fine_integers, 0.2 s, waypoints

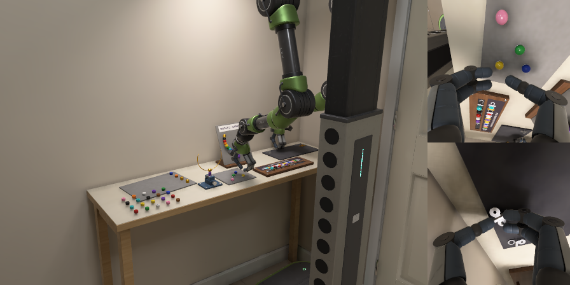R 480 -260 814, 0 5 -100, -95 30 2, 12, tips 0 -15 129, 12 15 131, -12 13 130. L 313 155 838, -5 -13 -99, 100 2 -5, 19, tips 0 19 130, 12 -18 130, -12 -18 130. Base. Camera -921 1343 1487, 74 -61 -29, -63 -77 -1
48036,-26021,81433,-18362,25136,680,1203,0,-1515,12907,1151,1468,13052,-1151,1328,12952,31267,15528,83762,21503,22047,-1999,1943,0,1880,12951,1151,-1789,13046,-1152,-1757,13031,0,0,0

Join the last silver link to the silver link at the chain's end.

48024,-26026,82667,-18350,25134,693,810,0,-1331,12851,1152,1158,12888,-1151,1275,12939,31258,15529,83755,21502,22046,-1996,1925,0,1836,12924,1152,-1801,13039,-1152,-1769,13024,6,-2,0
